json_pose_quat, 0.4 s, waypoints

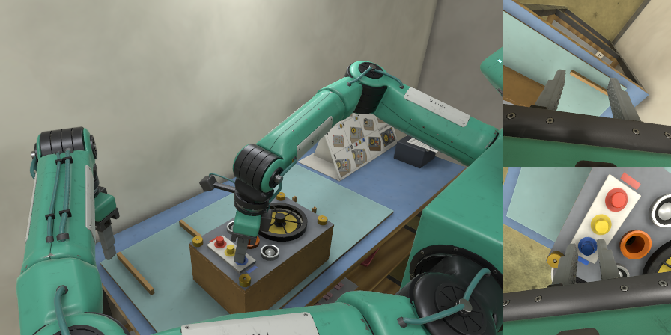R 449 232 164, 13 11 -99, 64 -77 0, 26. L 602 464 222, 0 -1 -100, 92 40 0, 56. Base. Camera 15 618 716, 62 -59 -51, -69 -72 0
{"right": {"position": [0.449, 0.232, 0.164], "rotation": [0.029, -0.937, -0.340, -0.079], "gripper": 0.026}, "left": {"position": [0.602, 0.464, 0.222], "rotation": [0.002, 0.549, 0.836, -0.003], "gripper": 0.056}, "base": [0.000, 0.000, 0.000]}

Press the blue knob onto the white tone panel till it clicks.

{"right": {"position": [0.448, 0.231, 0.229], "rotation": [0.014, -0.939, -0.341, -0.038]}, "left": {"rotation": [0.003, 0.549, 0.836, -0.003]}}
